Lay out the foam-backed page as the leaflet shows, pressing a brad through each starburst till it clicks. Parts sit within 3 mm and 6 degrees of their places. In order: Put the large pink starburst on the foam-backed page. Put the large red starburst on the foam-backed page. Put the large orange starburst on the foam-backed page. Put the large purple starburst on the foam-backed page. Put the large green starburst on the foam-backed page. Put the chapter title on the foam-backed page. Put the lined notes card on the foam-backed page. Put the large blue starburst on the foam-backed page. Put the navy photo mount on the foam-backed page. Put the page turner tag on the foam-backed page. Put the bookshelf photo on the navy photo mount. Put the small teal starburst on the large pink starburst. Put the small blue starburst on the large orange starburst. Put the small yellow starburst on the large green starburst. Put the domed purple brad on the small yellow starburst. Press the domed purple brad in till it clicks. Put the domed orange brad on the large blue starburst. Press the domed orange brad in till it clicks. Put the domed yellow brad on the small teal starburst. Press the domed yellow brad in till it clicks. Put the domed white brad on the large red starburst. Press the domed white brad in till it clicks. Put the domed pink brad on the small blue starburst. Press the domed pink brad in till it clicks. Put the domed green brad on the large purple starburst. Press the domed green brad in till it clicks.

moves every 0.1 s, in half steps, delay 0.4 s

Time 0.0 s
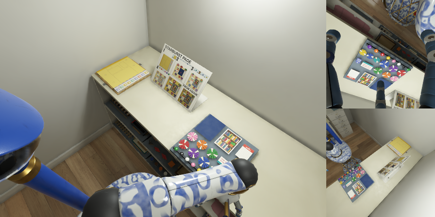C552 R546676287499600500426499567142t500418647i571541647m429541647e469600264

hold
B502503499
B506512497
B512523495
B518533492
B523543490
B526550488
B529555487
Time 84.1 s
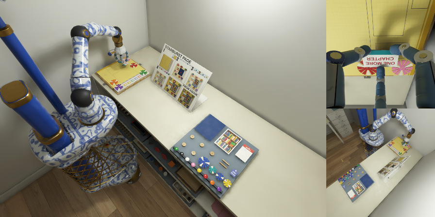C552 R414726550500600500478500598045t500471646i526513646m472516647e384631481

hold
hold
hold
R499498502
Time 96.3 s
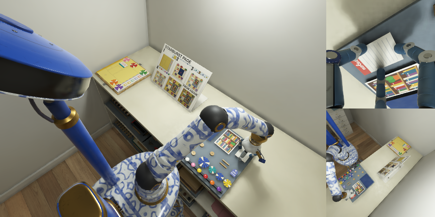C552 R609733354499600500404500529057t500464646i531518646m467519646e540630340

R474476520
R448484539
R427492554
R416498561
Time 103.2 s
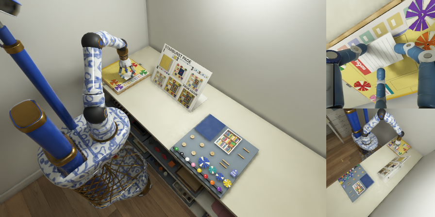C552 R429726511499600500404500528057t500464646i531517646m468520646e412621445

R419500564
R426500558
R443502545
R462502533
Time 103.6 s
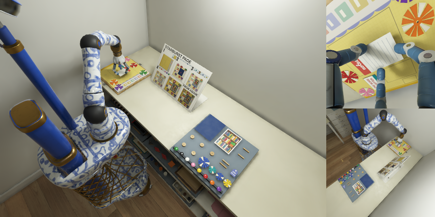C552 R415726522500600499404500528057t500464646i531517646m468520646e407628451

R481500517
hold
hold
hold
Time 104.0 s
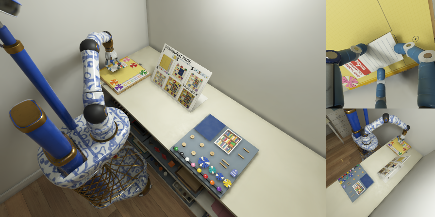C552 R400727534500600499404500527057t500464646i531517646m468520646e401638458

R498514499503502499500e489502500
R496526499503504499500e487506502
R496532501
R498530499
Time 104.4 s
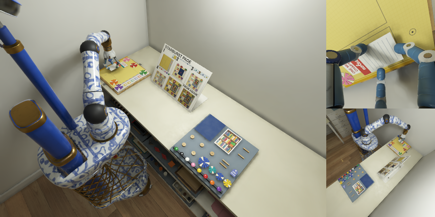C552 R397727536500600499404500527057t500464646i531517646m468520646e400640459

R498524499
R498518499
R500508500
Rm506496499
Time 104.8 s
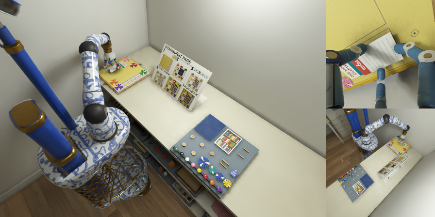C552 R397731536500600500404500529057t500464646i531517646m468520646e398641459

Rt500501500i499500500m503498500
Rt500494500i505503500m496501500
Rt500489500i509506500m492504500
Rt500488500i509506500m491504500
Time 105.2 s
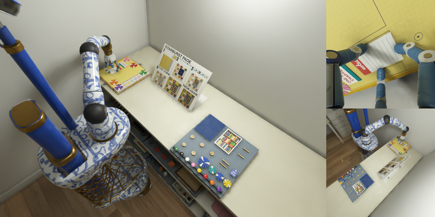C552 R396735536500600500404500529057t500464646i531517646m468520646e398643460

Rt500493500m494503500
hold
hold
hold
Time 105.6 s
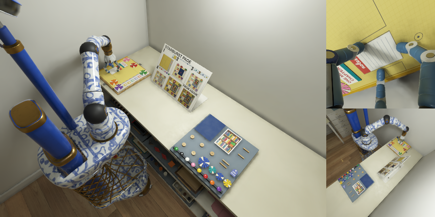C552 R396735536500600501404500529069t500457646i536521646m463521647e398643460

hold
R500496500
R500490500
R500482500
R503474499
R508466490500502500500
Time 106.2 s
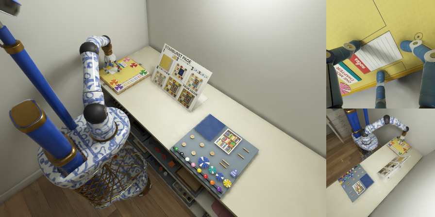C552 R396735536500600501404500529078t500453646i540523646m459523647e398643460

R519462477500504500500t500503500i498498500m502499500
R540472449500508500500t500502500m503498500
R559488426500512500500t500505500i494496500m506496499
R570496413498514499500t500500501i500500501m501500500
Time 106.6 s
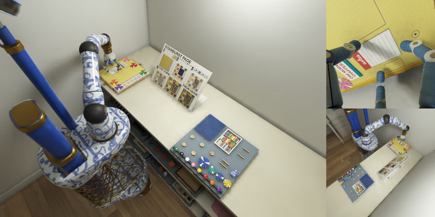C552 R397731536500600501404500529078t500453646i540524646m459523647e398641459

R573498410498514499500t500504500i495498500m504498500e520442450
R571498409498512499500t500501500i501501500m499501500
R573498410498514499500t500501500
R573500410498514499500m499501500
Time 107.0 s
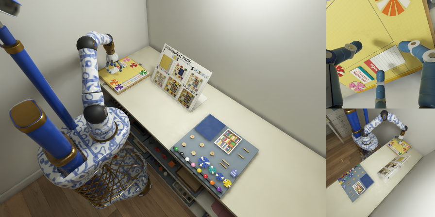C552 R406726524500600501407500536070t500456646i537521646m463521646e401630452

R573500410498514499500
R571498409498514499500
R571498411498514499500
R573498411497514501500e521476461
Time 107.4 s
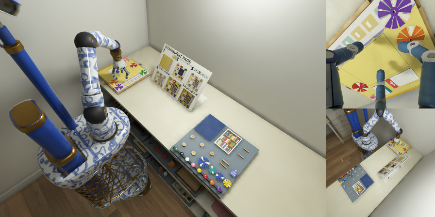C552 R421726506500600501411499545070t500457647i537521646m463521646e406618441

R573498411496514501500e520480463
R573500411498514499500e523482461
R573500410498514499500
R573498411498512499500
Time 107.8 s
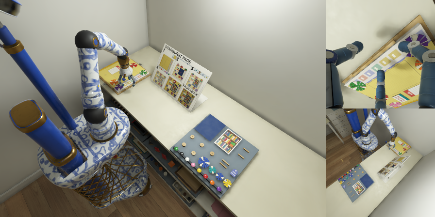C552 R437726486500600502416499554070t500457647i538522646m463522646e413611430

R570500413498514499500
R571500411498514499500
R573500411498514499500
R573498411498514499500
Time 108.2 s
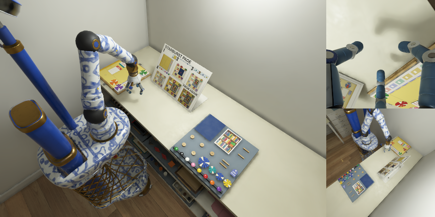C552 R450726470500600501421499561071t500457647i538522646m463522646e418606422

R572500413498514499500
R570500413496514499500
R572500413496514499500e525504494
R573500411498514499500e531506496
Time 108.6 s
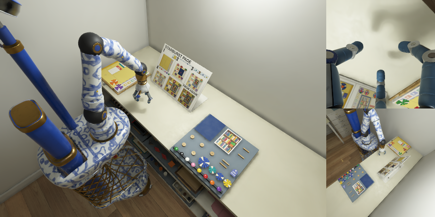C552 R467726449499600501428499570071t500457647i538522646m463522646e424604414

R573500410498514499500e537508497
R573500411499514497500
R572500413498514499500
R573500411498514499500
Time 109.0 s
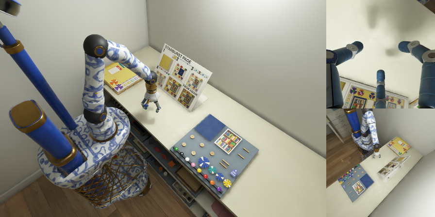C552 R480726432500600501435499576071t500457647i538522646m463522646e430604411

R573502411498514499500
R573500411499514497500
R573500411499514497500e557526491
R570500413500514500500e559530489
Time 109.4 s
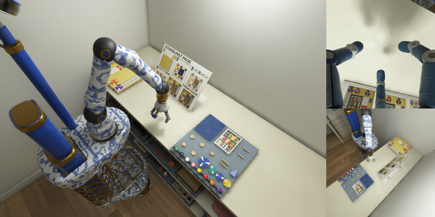C552 R496726413499600501443499582071t500457647i538522646m463522646e439606409

R570502413500514500500
R573500410499514497500
R573500411499514497500
R573500411499514497500
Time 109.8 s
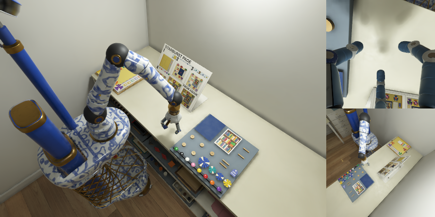C552 R513726392499600500453499588071t500457647i538522646m463522646e451611407

R573502411501514498500
R573500411501516498500e559556460
R570500413498516499500
R568500418499514497500
